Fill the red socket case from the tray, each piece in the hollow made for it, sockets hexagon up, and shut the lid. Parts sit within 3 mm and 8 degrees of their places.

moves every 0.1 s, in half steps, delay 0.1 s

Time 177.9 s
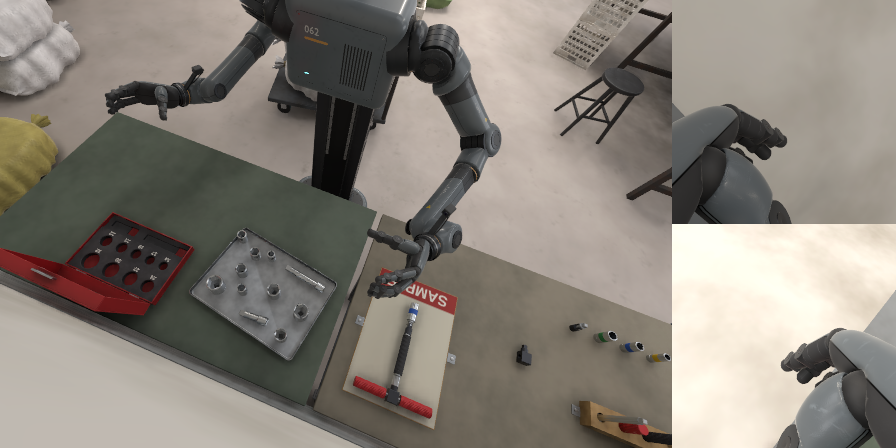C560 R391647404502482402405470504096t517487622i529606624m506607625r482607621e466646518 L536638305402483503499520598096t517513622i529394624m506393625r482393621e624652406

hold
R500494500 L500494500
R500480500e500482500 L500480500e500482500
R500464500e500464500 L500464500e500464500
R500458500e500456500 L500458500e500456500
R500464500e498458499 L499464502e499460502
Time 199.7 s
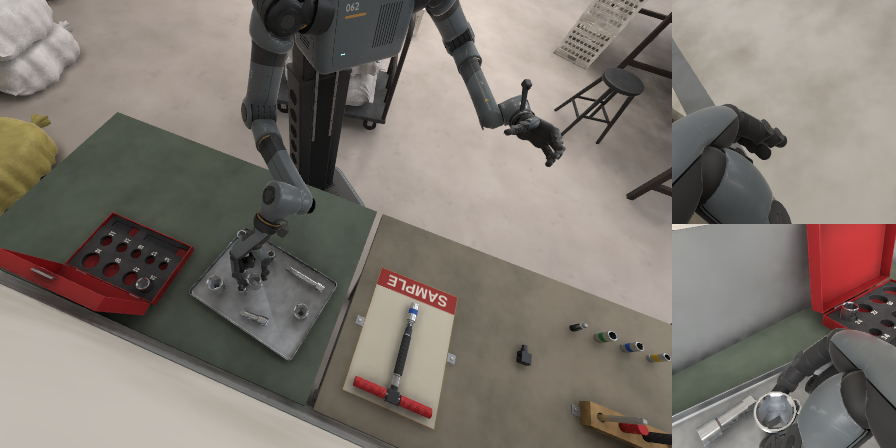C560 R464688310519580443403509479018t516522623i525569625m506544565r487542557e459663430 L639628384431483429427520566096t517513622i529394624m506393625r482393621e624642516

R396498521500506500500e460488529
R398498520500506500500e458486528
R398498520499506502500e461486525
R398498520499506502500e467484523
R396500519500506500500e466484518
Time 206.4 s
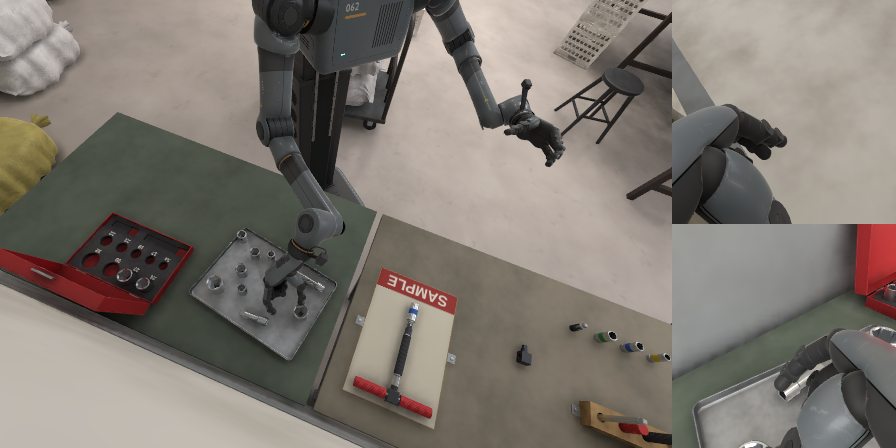C560 R493693293520579443403508477035t517511624i527581625m506544575r487541567e475663412 L639628384431483429427520566096t517513622i529394623m506393625r482393621e624642516

R532514496e502496486
R512508496e497498492
hold
hold
hold
R499514502t500505500i500496500
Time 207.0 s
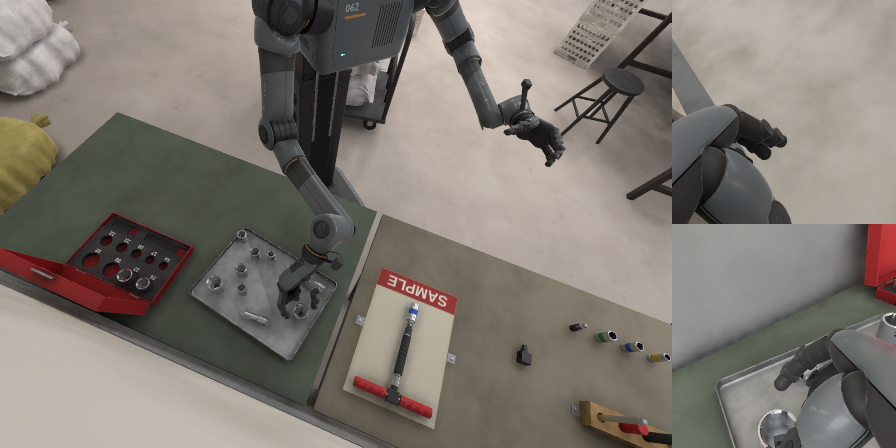C560 R499695292521579442403508476035t517511624i527581625m506544575r487541567e478662408 L639628384431483429427520566096t517513622i529394624m506393625r482393621e624643516

R498528504t500506500i500495500
R498534504i500495500
R499532502t500504500i499494500
R500520500t500504500i499494500
Ri499494500
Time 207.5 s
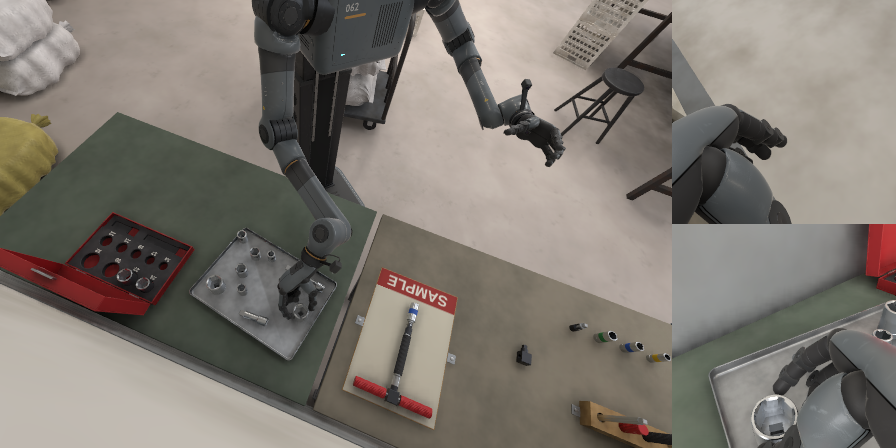C560 R499703293520579443403508476025t517517624i526574625m506544575r487541567e478662409 L639628384431483429427520566096t517513622i529394623m506393625r482393621e624643516

Rt500499500i499494500
Rt500502499i500496499
Rt501508499i500492498m500500498r500500498
Rt501515497i499488496m500500497r500500497
Rt501516497i499487496m500500497
Rt502516497i499486496m500500497r500500497
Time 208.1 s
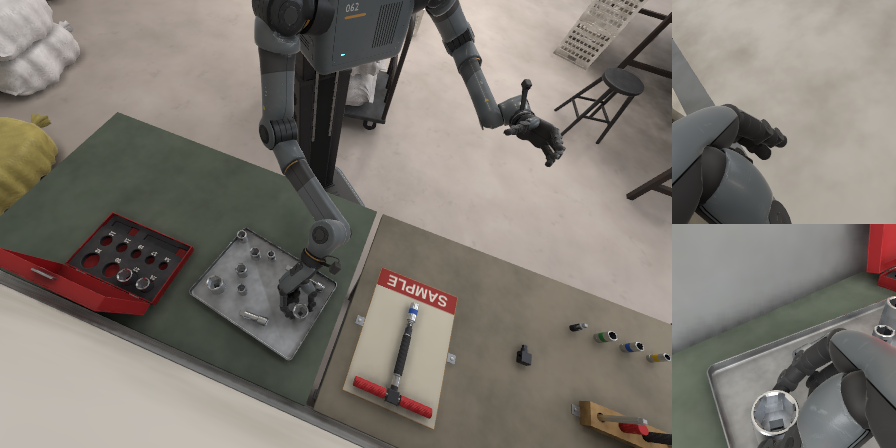C560 R499703293521579443403508476021t516520623i526570625m506544572r487541564e478662409 L639628384431483429427520566096t517513622i529394623m506393625r482393621e624643516

R500496500m500500497r500500497
R500478500m500500497r500500497
R496456500m500500497r500500497
R477438508
R454432516500502500500m500500497r500501497
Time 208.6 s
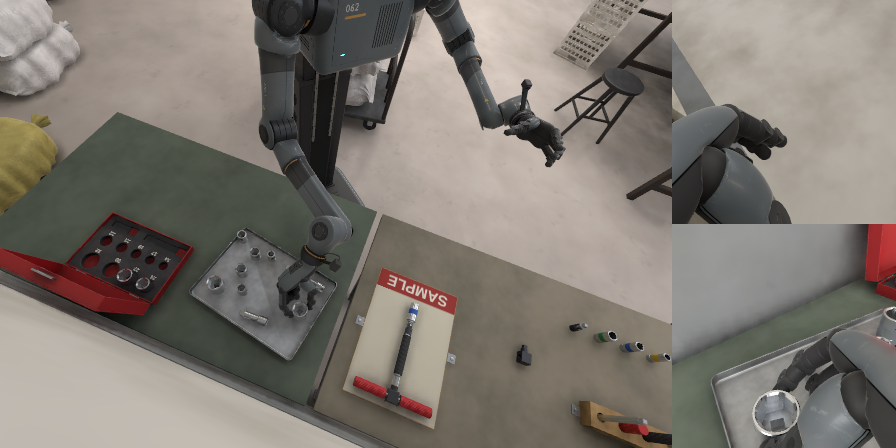C560 R498697293521579443403508476020t515520623i526570625m506544568r487541560e478662409 L639628384431483429427520566096t517513622i529394624m506393625r482393621e624643516

R428448522500504500500e458502523
R407476526500504500500m500500497r500501498
R399492529500504500500
R398496531500504500500
R401498530500504500500m500501499r500501499
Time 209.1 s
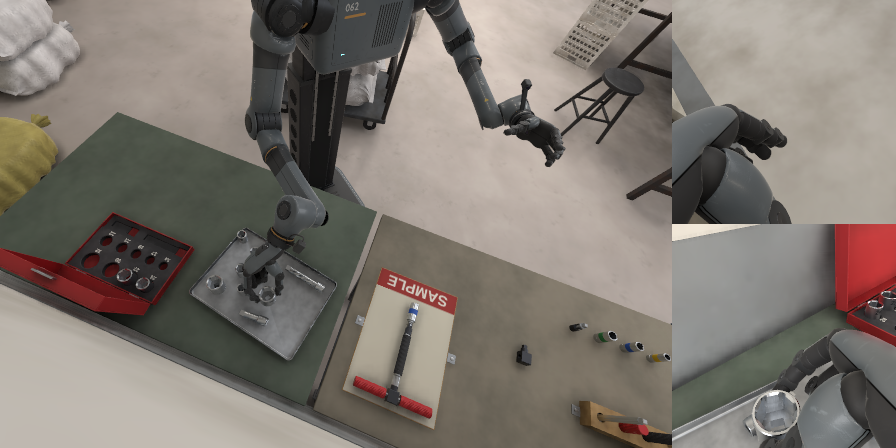C560 R473688301519579442403508479020t515520623i526570625m506544564r487542557e464663420 L639628384431483429427520566096t517513622i529394623m506393625r482393621e624642516

R401498530500504500500e451494540
R398498531499504502500e451492540
R399498529499506502500e458490539
R401498530500506500500e460488538
R400498532500504500500e462486538
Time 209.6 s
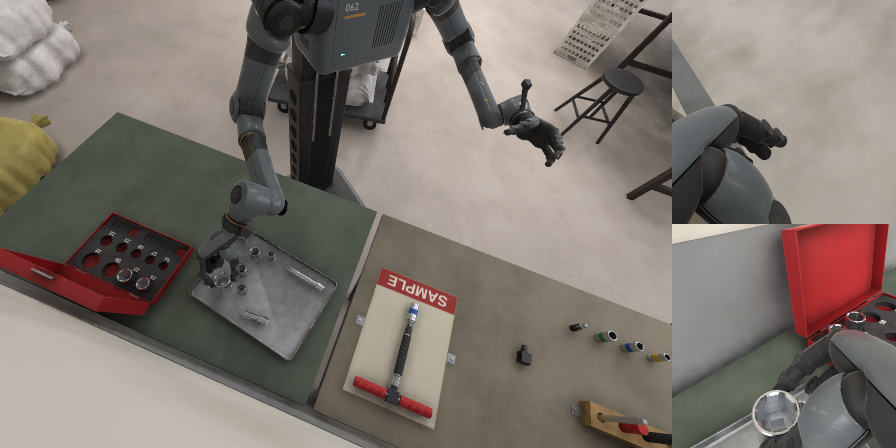C560 R445687309516579441402508483021t515520623i526570625m506545563r486543556e452661431 L639628384431483429427520566096t517513622i529394624m506393625r482393621e624642516

R403498531500504500500e466486535
R401498530500506500500t505515497e465484531
R401498530e466484529
R399500529500504500500e468482525
R399498525499506502500e469480517
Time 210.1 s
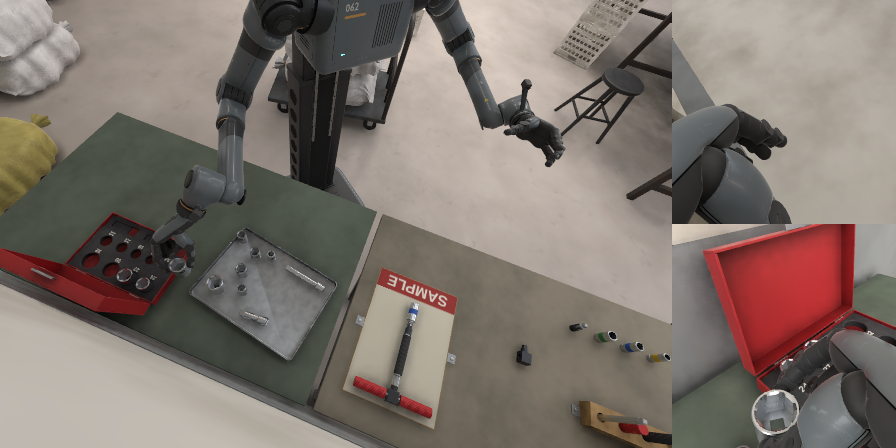C560 R420687316515579441401508486021t517520623i526570625m506545563r486543556e444657438 L639628384431483429427520566096t517513622i529394624m506393625r482393621e624642516

R398498520499506502500e469480511
R396498515e469478502
R396498510500504500500e467478495
R397498502e468476484
R399500497500504500500e470476472
